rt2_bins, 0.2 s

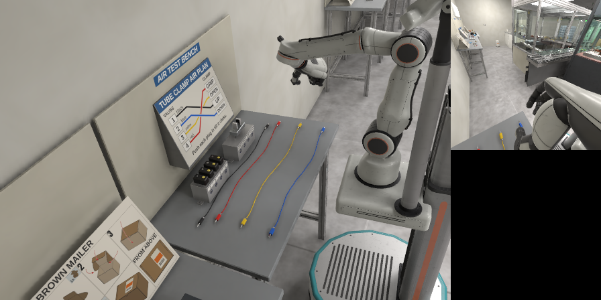R 404 -252 321, 31 -37 -88, -77 -63 0, 32, tips 22 27 166, 24 99 157, 9 62 106, -14 57 94, -30 55 85. Base. Camera 26 1228 1122, 39 -70 -60, -91 -40 -13

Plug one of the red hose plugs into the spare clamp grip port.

0 139 153 104 127 127 131 207 128 130 126 128 124 128 128 128 128 128 128 128 128 128 128 128 128 128
